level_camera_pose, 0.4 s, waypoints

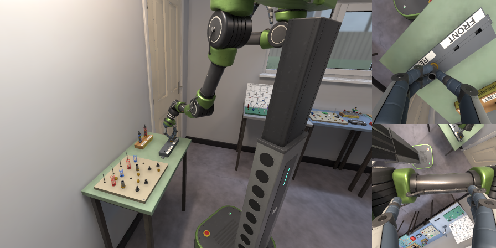R 401 -104 1110, 0 100 0, -63 0 78, 126, tips 0 -75 146, 12 74 147, -12 74 147. L -101 636 1115, 5 100 3, -89 6 -46, 5, tips 0 11 145, 12 -11 146, -12 -10 146. Base. Camera 1537, 1 43 90, 100 -2 0
R600474528500600500437500578126t500500500i500500500m500500500 L475659529505600503411506454005t500500500i500500500m500500500 B500500500

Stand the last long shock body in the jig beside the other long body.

R600474527 L475659529505600503411506454004t500501500i500499500m500499500
